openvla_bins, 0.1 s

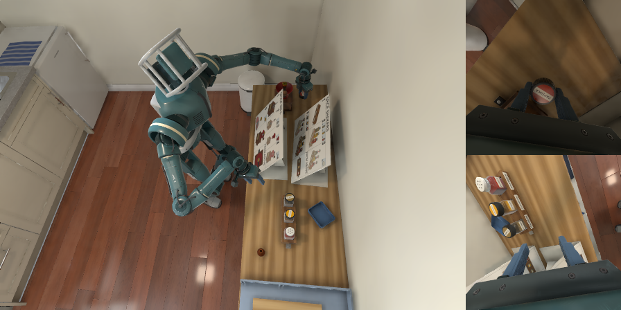R 114 130 1291, 50 54 68, -81 0 59, 60. L 439 -379 1663, 15 48 86, 47 73 -49, 45. Base. Camera 2192, -10 -48 -87

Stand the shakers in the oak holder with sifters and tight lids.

128 128 128 128 128 128 139 127 126 110 126 130 121 81 128 128 128
